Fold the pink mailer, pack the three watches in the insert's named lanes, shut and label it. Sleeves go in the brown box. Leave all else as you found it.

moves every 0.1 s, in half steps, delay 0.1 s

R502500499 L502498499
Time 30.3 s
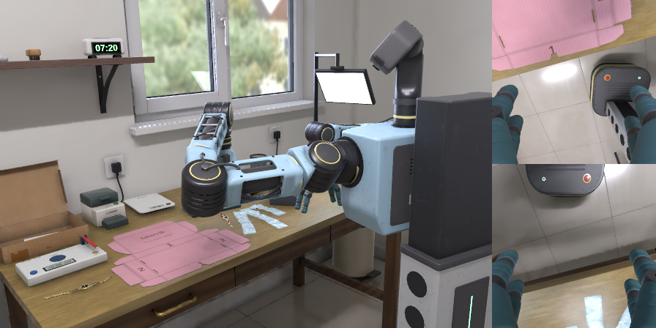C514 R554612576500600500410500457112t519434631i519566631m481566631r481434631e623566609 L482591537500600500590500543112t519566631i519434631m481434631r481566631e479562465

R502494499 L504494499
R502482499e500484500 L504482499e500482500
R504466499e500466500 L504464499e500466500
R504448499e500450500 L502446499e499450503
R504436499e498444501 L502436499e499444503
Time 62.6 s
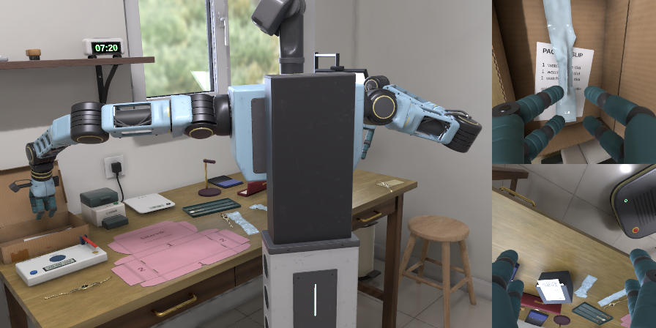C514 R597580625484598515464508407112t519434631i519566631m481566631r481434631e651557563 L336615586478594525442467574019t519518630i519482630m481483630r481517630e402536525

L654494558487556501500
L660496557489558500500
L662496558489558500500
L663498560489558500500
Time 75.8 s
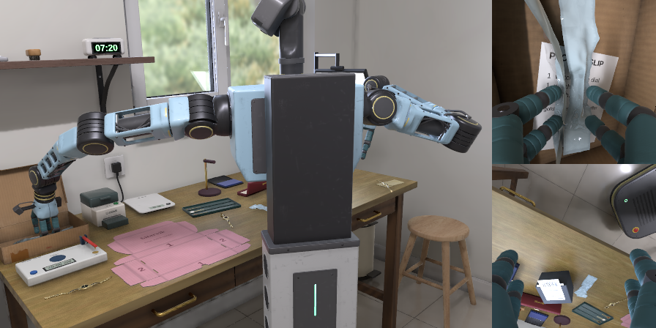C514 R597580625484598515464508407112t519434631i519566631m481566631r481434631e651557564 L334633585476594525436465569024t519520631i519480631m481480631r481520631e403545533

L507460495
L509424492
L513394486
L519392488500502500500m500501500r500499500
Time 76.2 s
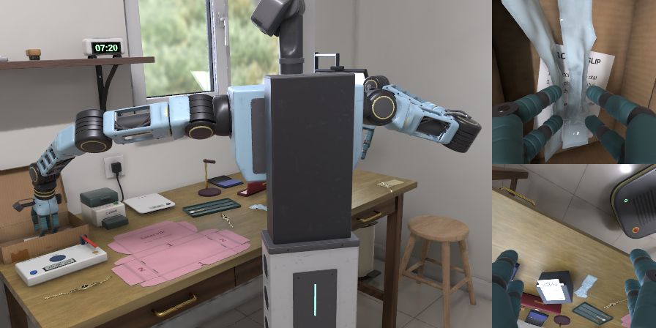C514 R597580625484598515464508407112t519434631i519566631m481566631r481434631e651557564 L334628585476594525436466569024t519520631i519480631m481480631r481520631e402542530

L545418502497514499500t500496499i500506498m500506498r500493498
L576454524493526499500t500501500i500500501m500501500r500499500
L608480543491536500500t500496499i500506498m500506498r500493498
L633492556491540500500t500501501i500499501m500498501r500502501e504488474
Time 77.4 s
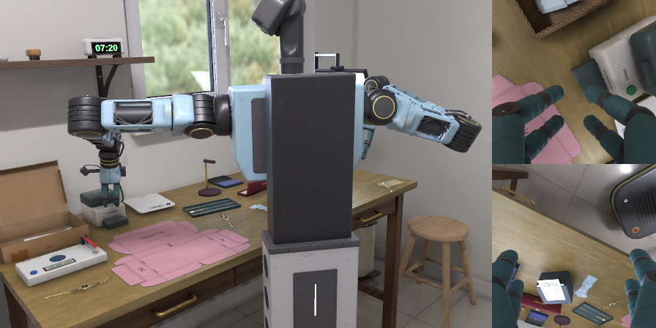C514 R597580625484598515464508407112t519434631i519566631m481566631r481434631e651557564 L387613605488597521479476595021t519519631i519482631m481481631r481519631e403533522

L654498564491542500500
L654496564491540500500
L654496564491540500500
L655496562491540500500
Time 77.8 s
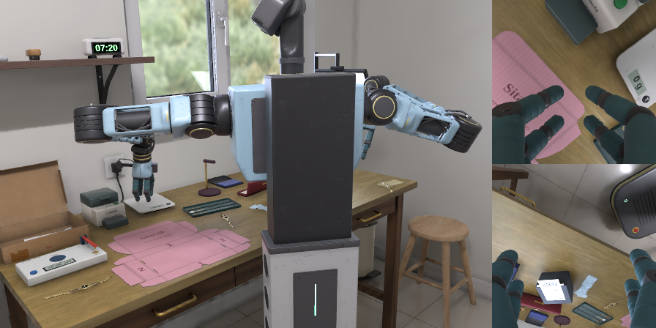C514 R597580625484598515464508407112t519434631i519566631m481566631r481434631e651557563 L412613615492598518502482598021t519519631i519482631m481481631r481519631e402540533

L656500559489542500500e526554611
L658502554491542500500e537550615
L660506548491542500500e546544617
L660508542491540500500
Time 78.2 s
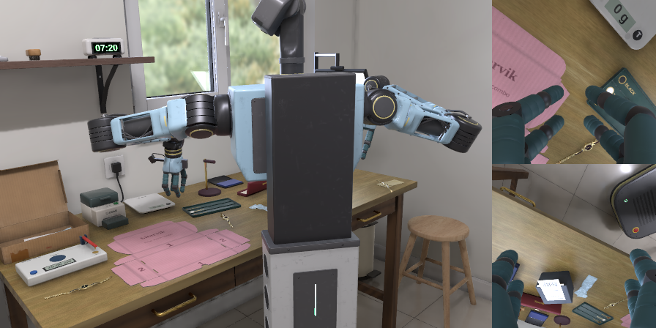C514 R597580625484598515464508407112t519434631i519566631m481566631r481434631e651557563 L438613625496599514525488596021t519519631i519482631m481481631r481519631e406549550

L660510538489540500500
L661512535489540500500
L663512534491542500500
L662514532491542500500
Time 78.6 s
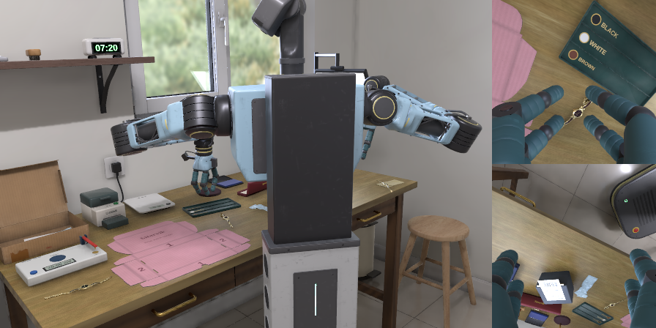C514 R597580625484598515464508407112t519434631i519566631m481566631r481434631e651557564 L464615632498600508546494589021t519519631i519482631m481481631r481519631e416556569

L662514532491542500500
L662514532491540500500
L662514532493536499500
L660518531495530498500
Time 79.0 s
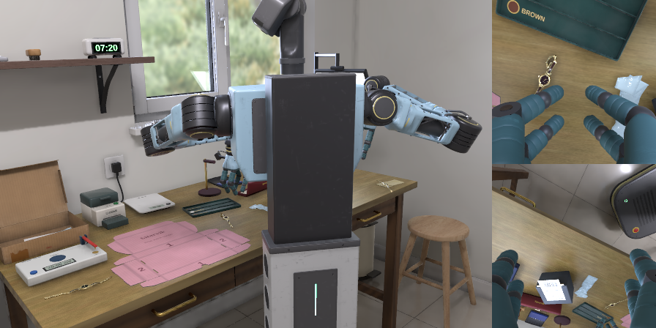C514 R597580625484598515464508407112t519434631i519566631m481566631r481434631e651557564 L490618638499600502565499576021t519519631i519482631m481481631r481519631e434560585

L645532529
L623546523
L585558516
L550558509
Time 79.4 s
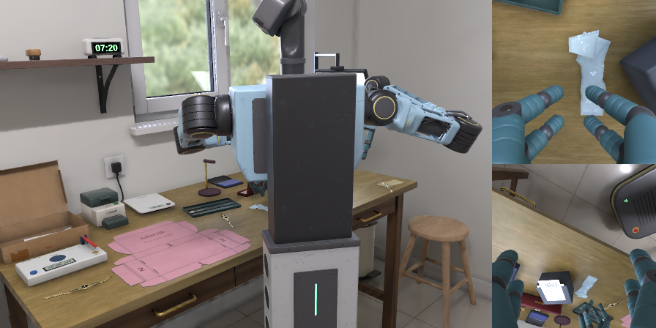C514 R597581625484598515464508407112t519434631i519566631m481566631r481434631e651557563 L515622643499600499575501566021t519519631i519482631m481481631r481519631e456562595

L521544504
hold
L499510498502500499500
hold
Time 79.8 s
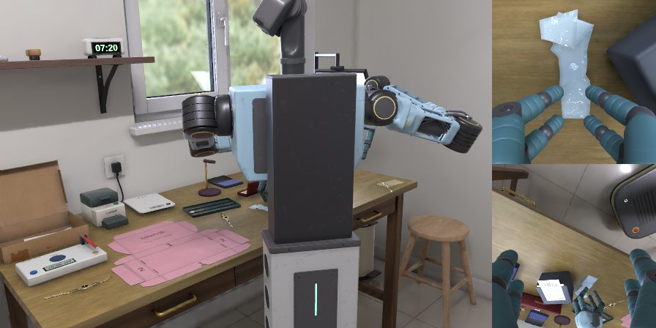C514 R597580625484598515464508407112t519434631i519566631m481566631r481434631e651557564 L521630645500600500575500566021t519519631i519482631m481481631r481519631e464564595

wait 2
L497498499
hold
L496498500
hold
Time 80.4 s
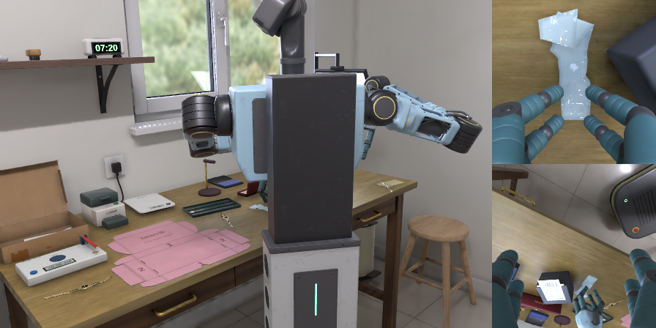C514 R597580625484597515464508407112t519434631i519566631m481566631r481434631e651557563 L521631645500600500575500566021t519519631i519482631m481481631r481519631e464564595

hold
hold
L497516497500496500500
L497534497500492500500
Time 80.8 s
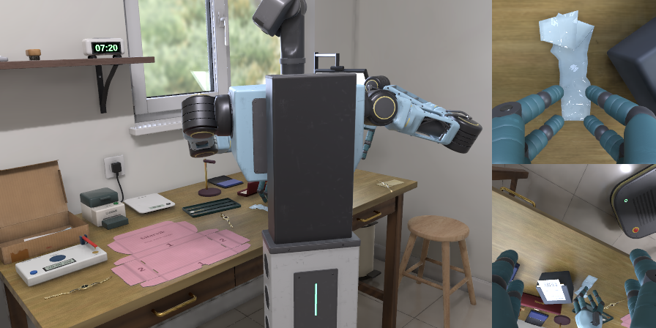C514 R597580625484597515464508407112t519434631i519566631m481566631r481434631e651557563 L521631645500600500575500566021t519519631i519482631m481481631r481519631e464564595

L498550496500490500500
L499552498500490500500
L499538498502492499500
hold
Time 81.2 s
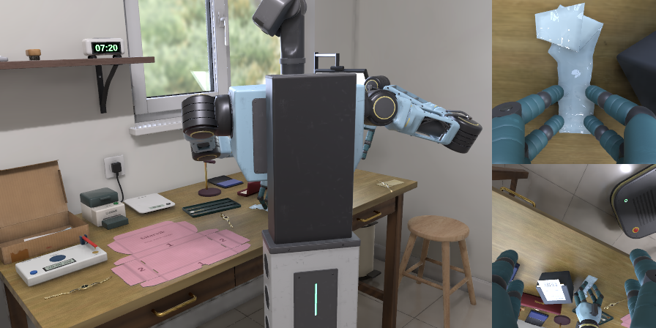C514 R597580625484597515464508407112t519434631i519566631m481566631r481434631e651557564 L521638645500600499571501570021t519519631i519482631m481481631r481519631e466567594

hold
L497506497
Li500499500
Lr500501500
hold
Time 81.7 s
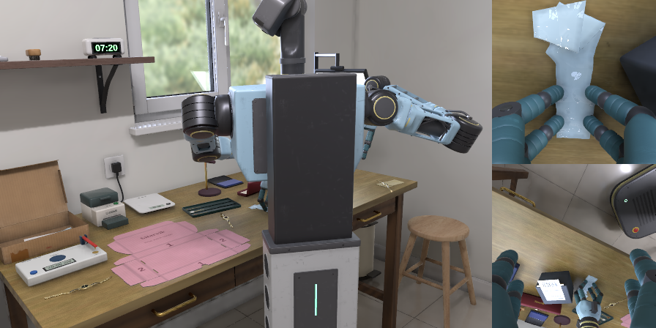C514 R597581625484597515464508407112t519434631i519566631m481566631r481434631e651557564 L521639645500600501570500571021t519519631i519482631m481481631r481519631e466567593

L497504497
Lr500502501
L497502497i500498501
Lt500495500i500504500m500504500r500496500
hold
L499504498t500495500i500505500m500505500r500495500
Lt500495500i500505500m500504500r500496500
Lt500495500i500505500m500504500r500496500
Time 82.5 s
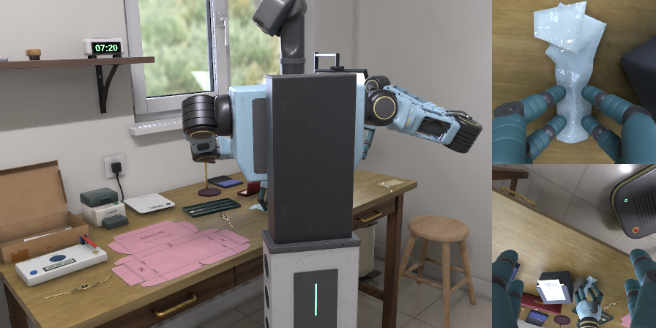C514 R597580625484597515464508407112t519434631i519566631m481566631r481434631e651557564 L521639645500600501570500571014t519515631i519485631m481484631r481515631e466567593

L497502497t500495500i500505500m500504500r500496500
Lt500495500i500505500m500504500r500496500
Lt500495500i500505500m500504500r500496500
Lt500495500i500505500m500504500r500496500
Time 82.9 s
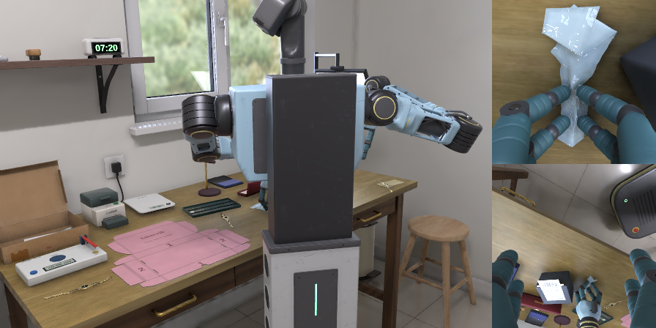C514 R597580625484597515464508407112t519434631i519566631m481566631r481434631e651557564 L521639645500600501570500571004t519510631i519489631m481489631r481511631e466567593

Lt500495500i500505500m500499500r500496500
L499504498t500494499i500506499r500496500
Lt500493499i500507499r500501500
Lt500495498i500506498m500505499r500497499
L498504496t500489494i500516492m500515494r500488494
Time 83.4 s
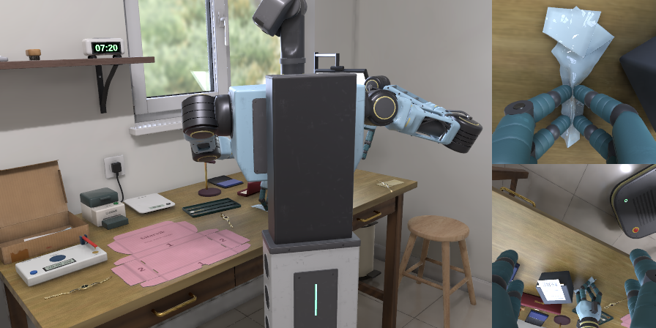C514 R597580625484597515464508407112t519434631i519566631m481566631r481434631e651557564 L521639645500600501570500571000t519506632i519491632m481489631r481507631e466567594

Lt500484491i500525487m500523489r500479489
L498502496t500482489i500527484m500524487r500477486
Lt500482490
L499502498
Li500527485
hold
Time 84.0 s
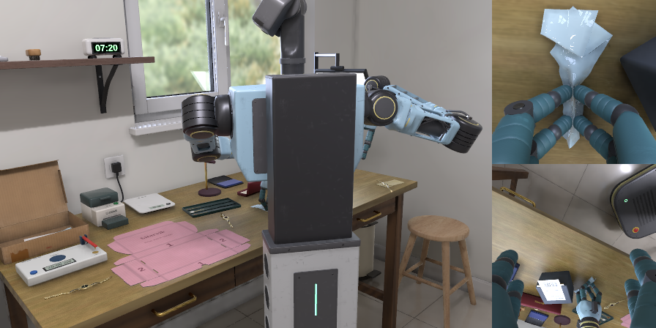C514 R597580625484597515464508407112t519434631i519566631m481566631r481434631e651557564 L521639645500600501570500571000t519506632i519491632m481491631r481507631e466567593

hold
L499488498
L499478498
L497466499
L497458497
L497438497
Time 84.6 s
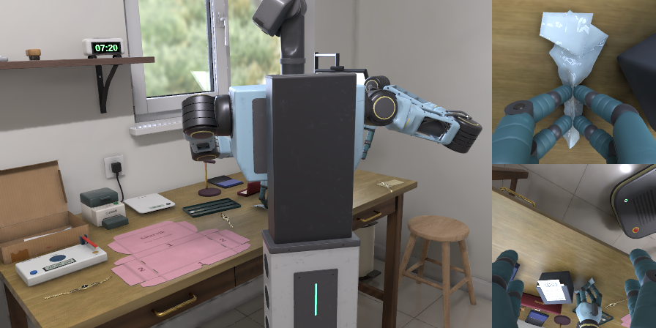C514 R597581625484597515464508407112t519434631i519566631m481566631r481434631e651557564 L521636645500600500570500571000t519506632i519491632m481491631r481507631e465566594

L497414497
L487388495500498500500
L470374491500494500500
L433386481503484501500
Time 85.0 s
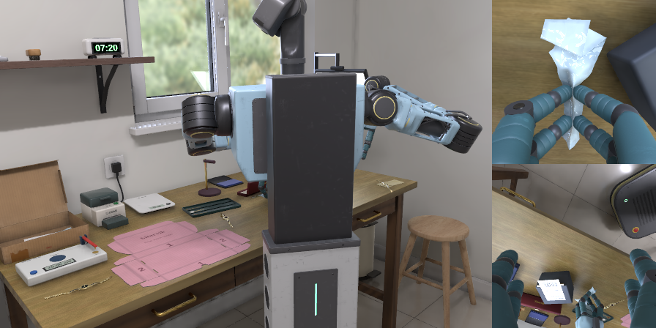C514 R597580625483597515464508407112t519434631i519566631m481566631r481434631e651557563 L520622645500600501570499571000t519506632i519491632m481491631r481507631e459560596

L397412473504472500500
L369446465509464500500
L354472461509458500500
L348488457509458500500
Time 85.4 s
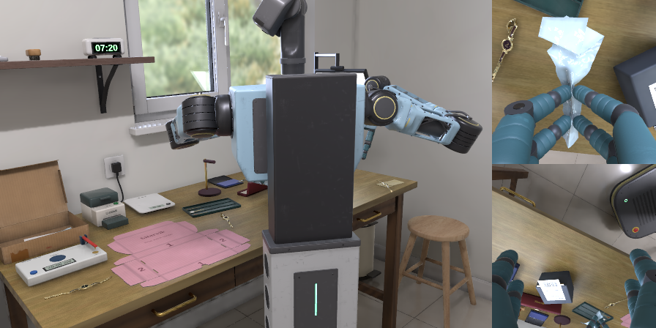C514 R597580625483597515464508407112t519434631i519566631m481566631r481434631e651557563 L507609642500600504561497579000t518506632i519491632m481491631r481507631e446557593

L346496456509456500500
L344498456509456500500
L344498456509456500500
L345498454509456500500
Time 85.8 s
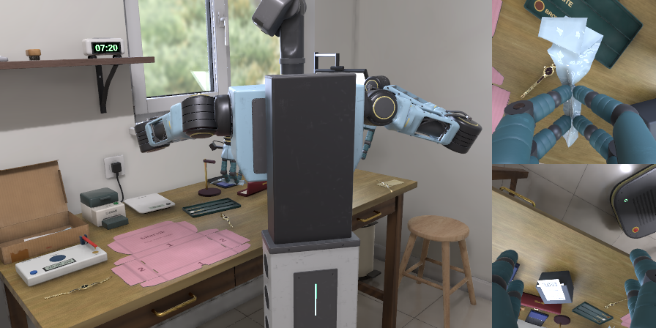C514 R597580625483597515464508407112t519434631i519566631m481566631r481434631e651558563 L483607635499599510540491591000t518506632i519491632m481491631r481507631e425556580

L346500451509456500500
L349500448509456500500
L352500444509456500500
L354500439509456500500
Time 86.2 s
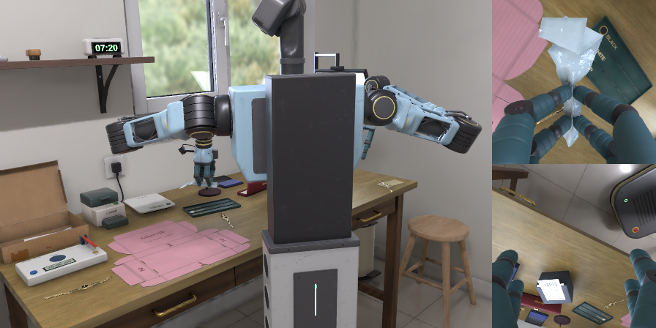C514 R597580625483597515464508407112t519434631i519566631m481566631r481434631e651558563 L458607628496599515517486598000t518506632i519491632m481491631r481507631e411552561

L355502436510456502500
L357502436512458502500
L357502436512458502500
L357500436511458500500
